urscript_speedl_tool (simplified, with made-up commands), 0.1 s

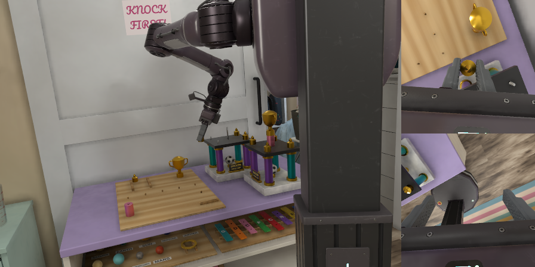R 494 124 1095, 0 100 0, 99 0 -12, 110. L -26 275 1239, -41 91 9, 19 -1 98, 24. Base. Camera 459, -2 21 98, 100 9 0

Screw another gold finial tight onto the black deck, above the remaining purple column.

right: speedl(in_tool([0.000, 0.000, 0.000, 0.00, 0.00, 0.00]), a=5)
right: rq_move(0)
left: speedl(in_tool([-0.153, 0.002, -0.142, 0.16, 0.03, -0.39]), a=5)
left: rq_move(226)
set_base([0.000, 0.000, 0.00])
